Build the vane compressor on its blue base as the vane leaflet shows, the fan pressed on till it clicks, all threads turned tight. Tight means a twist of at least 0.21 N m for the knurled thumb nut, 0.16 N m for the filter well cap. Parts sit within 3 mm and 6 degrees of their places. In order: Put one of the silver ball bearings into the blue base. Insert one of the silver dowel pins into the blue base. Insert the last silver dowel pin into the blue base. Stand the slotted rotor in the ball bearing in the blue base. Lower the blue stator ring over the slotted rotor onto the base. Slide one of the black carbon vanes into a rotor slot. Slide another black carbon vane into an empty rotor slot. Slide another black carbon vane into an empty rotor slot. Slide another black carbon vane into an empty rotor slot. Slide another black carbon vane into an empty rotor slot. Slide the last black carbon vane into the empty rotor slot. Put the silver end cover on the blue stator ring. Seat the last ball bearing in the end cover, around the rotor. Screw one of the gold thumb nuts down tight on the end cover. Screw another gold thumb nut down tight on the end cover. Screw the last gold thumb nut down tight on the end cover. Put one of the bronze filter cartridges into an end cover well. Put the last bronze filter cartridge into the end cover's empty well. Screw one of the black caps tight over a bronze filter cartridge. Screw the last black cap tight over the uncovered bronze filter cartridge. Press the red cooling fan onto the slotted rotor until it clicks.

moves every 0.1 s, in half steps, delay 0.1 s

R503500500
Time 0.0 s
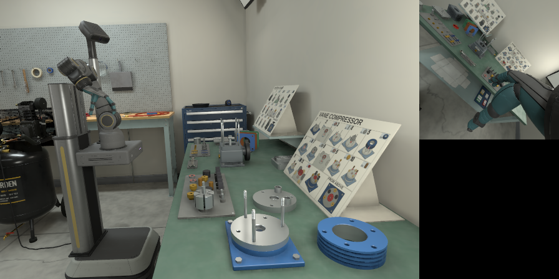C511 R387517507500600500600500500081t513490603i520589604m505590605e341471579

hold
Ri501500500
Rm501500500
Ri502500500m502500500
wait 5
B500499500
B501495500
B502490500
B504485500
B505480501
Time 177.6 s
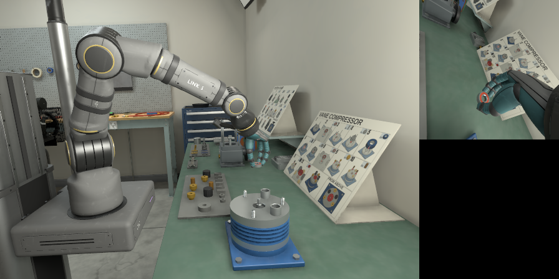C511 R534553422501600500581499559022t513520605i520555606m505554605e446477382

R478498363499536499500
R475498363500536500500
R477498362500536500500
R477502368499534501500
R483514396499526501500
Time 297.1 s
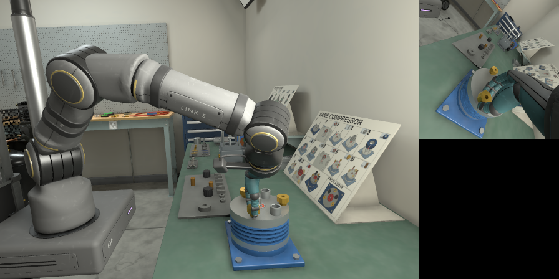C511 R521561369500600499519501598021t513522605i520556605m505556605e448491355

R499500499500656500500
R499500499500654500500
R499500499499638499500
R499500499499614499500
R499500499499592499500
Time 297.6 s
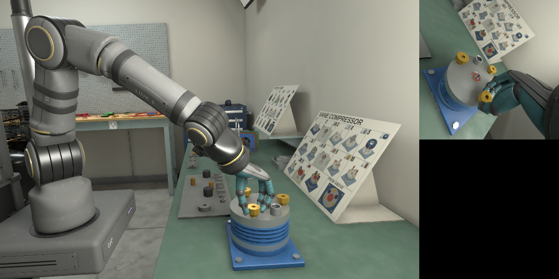C511 R521561369499600500593501538021t512522605i520556605m505556605e432474370

R500500500500582500500
R500500500500578500500
R500500500500576500500
R500500500499576501500
R500500500497580500500
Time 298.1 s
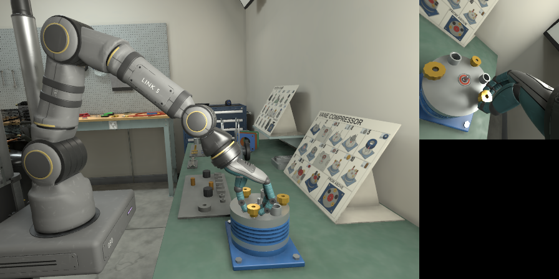C511 R521561369499600502596501471021t512523604i520557605m505557605e430471384

R501500499496600502500
R501500499496626502500
R503500497496646502500
R503500497496654502500
R501500499494656503500
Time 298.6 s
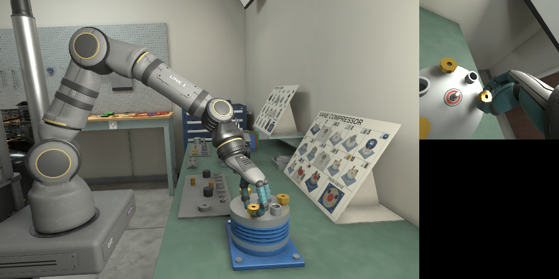C511 R521561369500600503544502410021t513522605i520556605m505556605e437475396

R500500500497656503500t502514496
R500500500497656503500
R500500500497652503500
R500500500499616504500
R500500500499572504500t503512497i499496499m500496499
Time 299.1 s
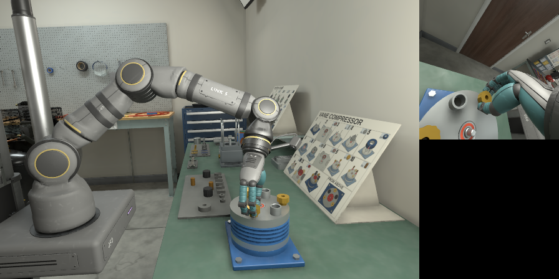C511 R521561369502600501447502415021t512521605i520555605m505555605e457492403

R500500500500534503500t501504499i500499499m500498499
Rt500499500i500501500m500500499
R500500500500498503500t500499500i500501500m500501500
R500498500500482500500t500498500i500502500m500502500
R500498500500442500500t500498500i500502500m500502500
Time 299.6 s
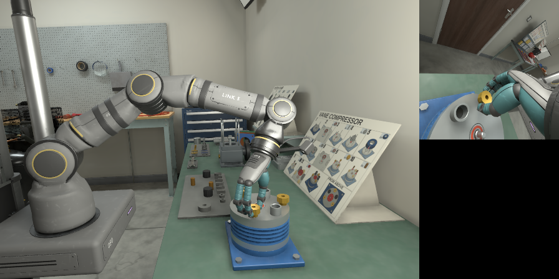C511 R521561369500600500423500436025t512520605i520557605m505557605e464499400

R500498500500398500500t501495500i500505500m500505500
R499498499500364500500i500505500m500505500
R499498499500348500500t501497500
R500500500500342500500
R500500503500342500500
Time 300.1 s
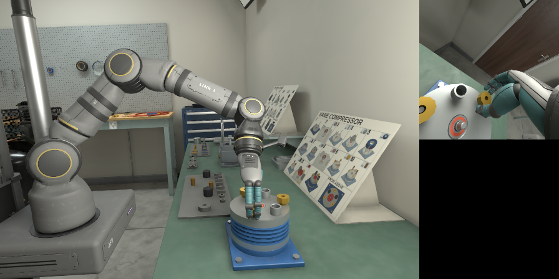C511 R521561368500600501490501400035t513515605i520562605m505562605e451486403

R500500503500342500500
R499500504500346500500
R499500501500366497500
R500498500500390497500
R501496499500410497500
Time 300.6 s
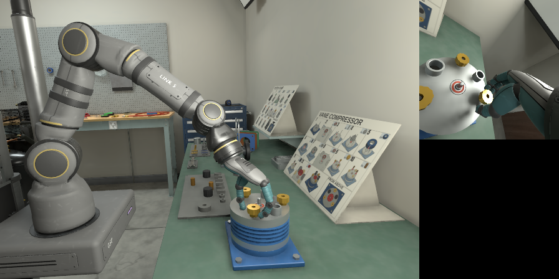C511 R521561369498600501583502444035t513515605i520563605m505563605e433473392

R501496496499420499500
R501498496499422499500
R501498496501422499500
R504496498501420499500
R504496498503416497500
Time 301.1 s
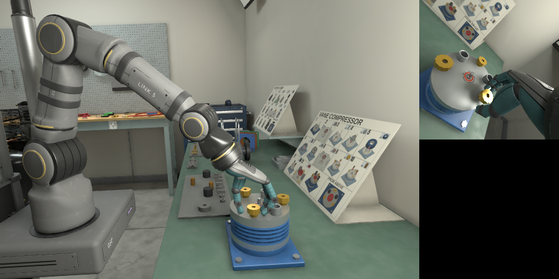C511 R520561369498600499600502492035t513515605i520563605m505563605e430472380

R504494501503396497500
R504496501504374498500
R503496500504354498500
R503498497504346498500
R501498496503342500500
